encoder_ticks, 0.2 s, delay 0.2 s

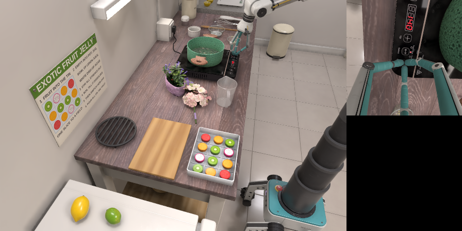R joints 52 83 -73 106 75 -63 48, 481 -542 67, 16 0 -99, 91 -38 15, 4, tips 0 -8 200, 7 4 200, -8 5 200. Torso joints 499. Base. Camera 475 813 808, 20 -69 -69, -96 -27 0
2639,2998,1222,3257,2904,1328,2597,4,0,-8,200,7,4,200,-8,5,200,499,0,0,2048

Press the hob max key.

2639,3004,1227,3321,2881,1309,2657,4,0,-9,199,8,4,199,-7,4,200,499,0,0,2048
